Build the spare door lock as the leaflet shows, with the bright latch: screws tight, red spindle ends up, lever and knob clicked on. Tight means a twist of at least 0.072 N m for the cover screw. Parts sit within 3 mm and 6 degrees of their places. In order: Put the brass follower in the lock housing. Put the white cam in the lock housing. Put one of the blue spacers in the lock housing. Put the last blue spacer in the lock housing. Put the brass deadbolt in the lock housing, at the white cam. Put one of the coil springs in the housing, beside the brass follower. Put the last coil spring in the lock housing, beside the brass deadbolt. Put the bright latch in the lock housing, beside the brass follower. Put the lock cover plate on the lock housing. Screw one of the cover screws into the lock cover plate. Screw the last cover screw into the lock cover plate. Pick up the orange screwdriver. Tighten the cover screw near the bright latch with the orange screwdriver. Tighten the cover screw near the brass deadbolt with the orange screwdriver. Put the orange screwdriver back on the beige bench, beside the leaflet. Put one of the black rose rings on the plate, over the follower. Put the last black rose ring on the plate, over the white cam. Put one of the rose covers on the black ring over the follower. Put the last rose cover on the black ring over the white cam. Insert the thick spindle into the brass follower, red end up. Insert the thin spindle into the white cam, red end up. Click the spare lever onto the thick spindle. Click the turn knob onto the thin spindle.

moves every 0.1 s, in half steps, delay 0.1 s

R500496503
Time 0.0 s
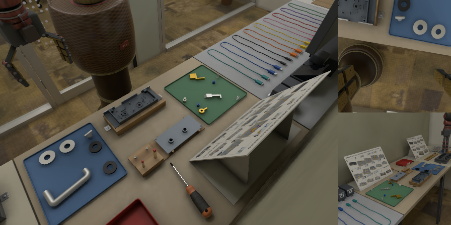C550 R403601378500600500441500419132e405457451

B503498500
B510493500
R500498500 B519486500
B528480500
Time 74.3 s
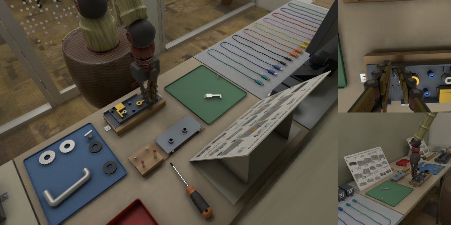C550 R478646392500600499425500434016e441493442

hold
hold
hold
R499494513500500500516
R497488527
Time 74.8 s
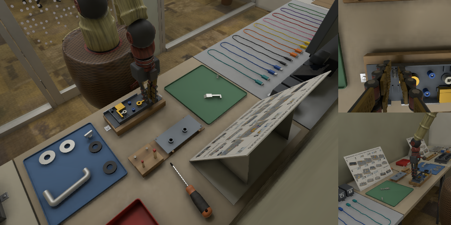C550 R478646393500600499425500434017e441493442

R498488541
R498492547
R497506536
R499516518
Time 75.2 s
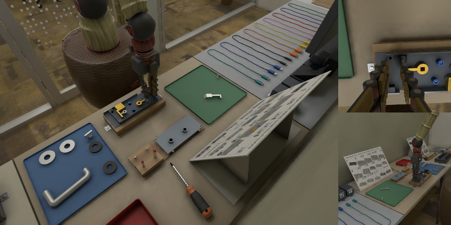C550 R478646401500600499425499434028e439491447

R500516503
R503508494
R503500494
R503496497
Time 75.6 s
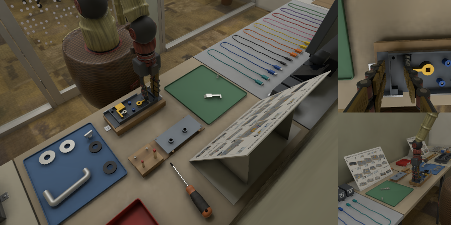C550 R479648401500600499425500434033e441492445

R501494499
R499494501
hold
hold
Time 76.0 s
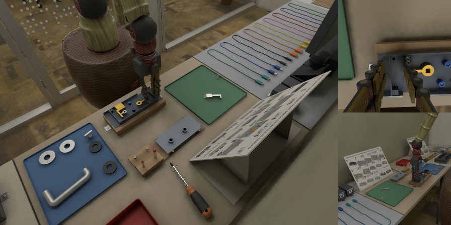C550 R479648401500600499425500434033e441492446

R497496500
hold
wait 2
R499472501
R506448503499496499489
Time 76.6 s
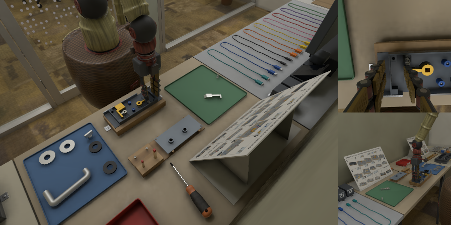C550 R479646401500600499425500434033e440491447

R538448518495476493500
R571466538490456488500
R594484548488444484500
R603494551489440479500
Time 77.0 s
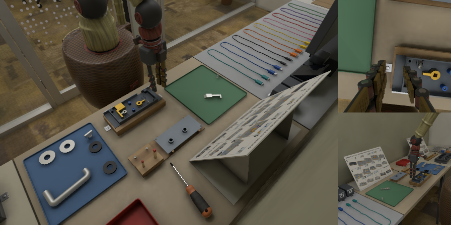C550 R495638408510599493450499413022e438488455

R603500551491438478500
R601500552493438475500
R601502552496438475500
R601500552499438475500
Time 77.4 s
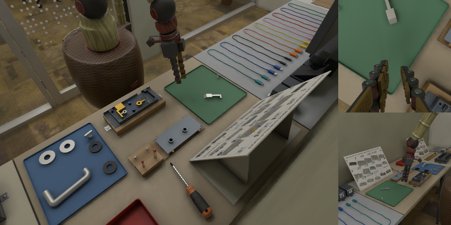C550 R517639419528596497493499400022e442491458

R603500553502438474500
R603498553505438474500
R601500552507438474500
R600500551510438474500
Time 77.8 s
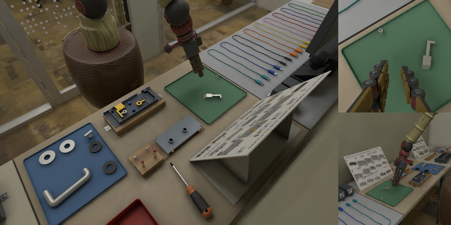C550 R536640430539591512531499405022e447500457

R593506550512442475500
R584510544512448478500
R558518531511462485500
R532522518507478490500
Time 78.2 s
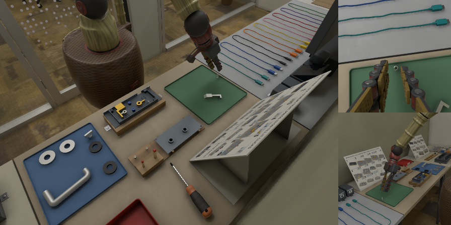C550 R554643439542584534563500423022e459510451

R510518509503490494500
R499508504
R497500500
R499500499
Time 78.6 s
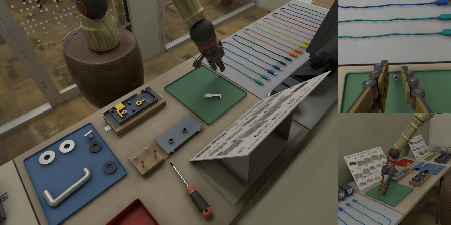C550 R555645440542583537567499426022e461513450

hold
hold
hold
hold
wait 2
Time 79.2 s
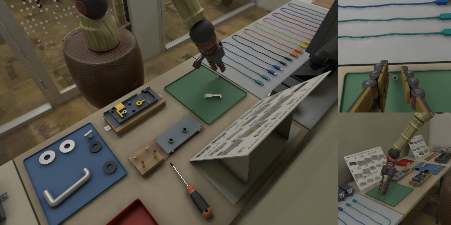C550 R555646440542583537567499425022e461513450

R496496499
hold
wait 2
R497512500
R497528497
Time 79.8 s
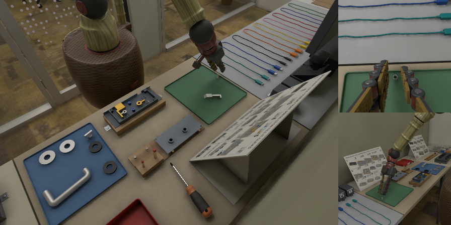C550 R555646440542583537567499425022e462514449

R497538497
R499534499
R496524502
R496512502
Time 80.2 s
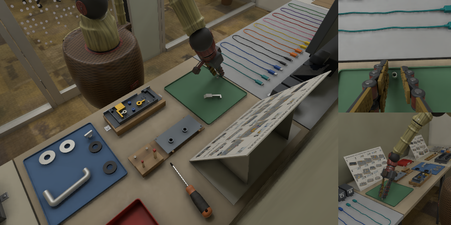C550 R555654439542583537567499425022e465519448

hold
hold
R497496500
R497492500
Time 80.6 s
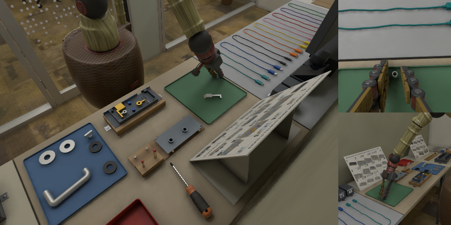C550 R555655440542583537567499425022e465519447

R497488500
R497488500
hold
R499494499
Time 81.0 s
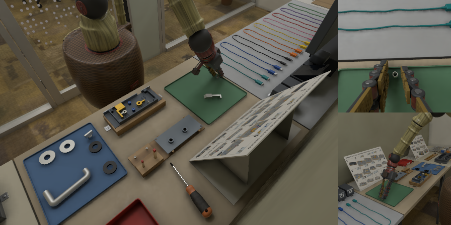C550 R555654440542583537567499425022e464518448

R499494499500500500478
hold
hold
hold
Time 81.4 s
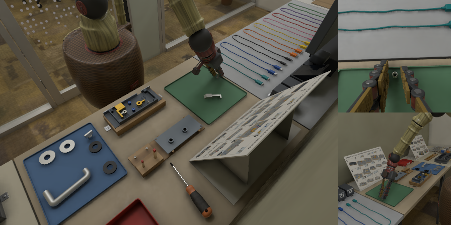C550 R555653440542583537567499425017e464518448

hold
hold
hold
hold
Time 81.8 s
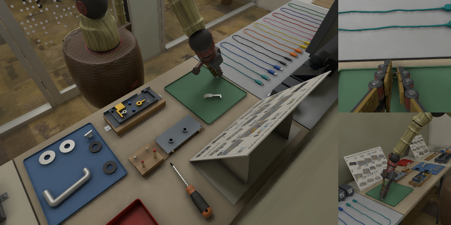C550 R555653440542583537567499425008e464518448

hold
hold
hold
hold
R497472500
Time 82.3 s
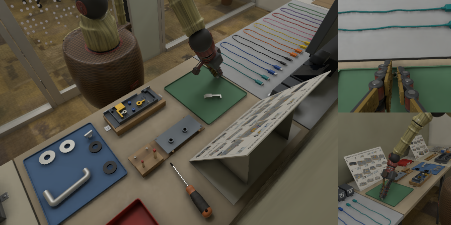C550 R555653440542583537567499425008e464518448

R493446496500502500500
R465434476496514504500
R432444456495530509500
R410462439493540513500
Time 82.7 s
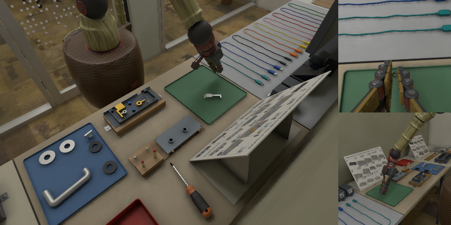C550 R551644436544584532561499421008e454509452

R399484432492546517500
R396496430492548520500
R395498428492550520500
R395496428495550520500
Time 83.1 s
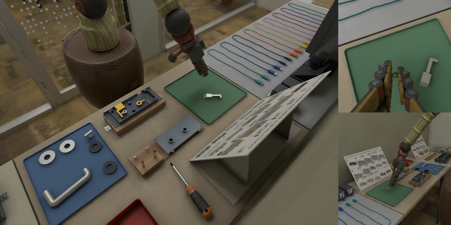C550 R530640422542590514532500405008e442501455

R394496430497548521500
R392498428498548523500
R392498428500550521500
R392498428502550521500
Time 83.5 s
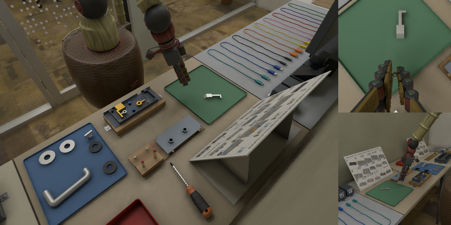C550 R508640407532595499497500400008e436494455

R392496428502550521500
R391498430504550522500
R392498431505550521500
R392498431508550521500
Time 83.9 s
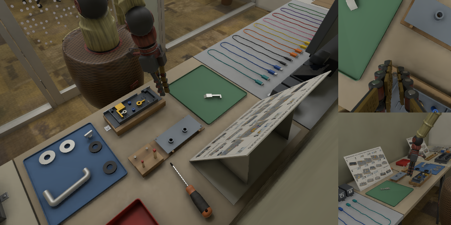C550 R486639392517598494462501408008e433491450

R394498433509548519500
R402502438509546517500
R414508446508540515500
R437518462506528511500
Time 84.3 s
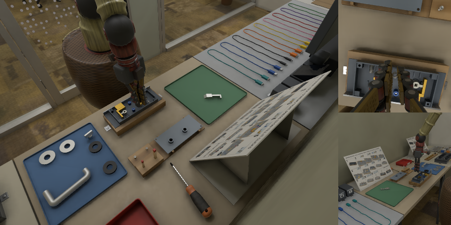C550 R465639378505600498433502426008e432492441

R464524478503518508500
R483520492
R494508500
R499502504
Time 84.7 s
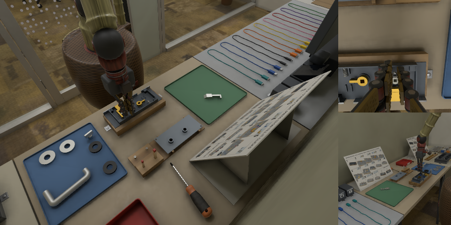C550 R458644373500600500425500434008e432495436

hold
R499498501
hold
hold
